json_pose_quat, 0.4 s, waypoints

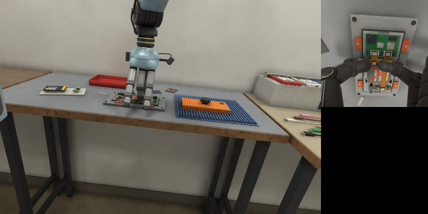R 537 -367 24, -1 0 -100, -97 24 1, 12, tips 0 -19 158, 30 116 165, 0 16 160, -30 124 157. Camera -128 -285 254, 90 -21 -37, -19 -98 10
{"arm": {"position": [0.537, -0.367, 0.024], "rotation": [0.002, 0.615, -0.788, -0.004], "gripper": 0.012, "thumb": [0.000, -0.019, 0.158], "index": [0.030, 0.116, 0.165], "middle": [0.000, 0.016, 0.160], "ring": [-0.030, 0.124, 0.157]}}

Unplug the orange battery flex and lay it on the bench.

{"arm": {"position": [0.537, -0.366, 0.024], "gripper": 0.001, "thumb": [0.000, -0.015, 0.158], "index": [0.030, 0.125, 0.157], "middle": [0.000, 0.010, 0.160]}}
